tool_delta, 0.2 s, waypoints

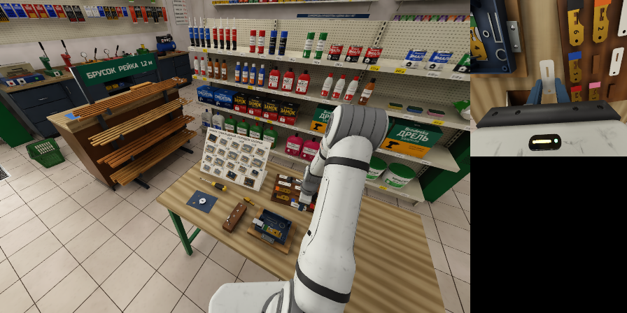R 328 733 501, 1 100 1, 44 -1 90, 25. Base. Camera 824, 0 64 77, 100 0 0

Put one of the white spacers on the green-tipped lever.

R530442491502500504496 B500500500
